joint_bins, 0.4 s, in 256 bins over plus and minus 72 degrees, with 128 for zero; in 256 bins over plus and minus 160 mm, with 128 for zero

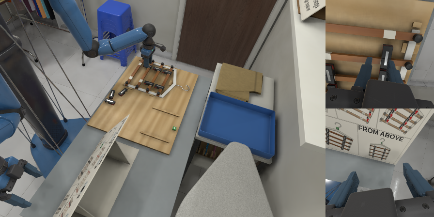R joints 54 -5 135 26 -111 -66, 346 -427 177, 48 4 -88, 38 -91 18, 94. L joints 35 9 102 0 -110 140, 410 448 64, 0 1 -100, 8 100 1, 32. Torso joints 669. Base. Camera 770 -510 920, -14 60 -78, 94 33 8

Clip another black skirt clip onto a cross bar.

128 128 128 128 128 128 255 114 110 149 128 124 105 87 128 128 128 128
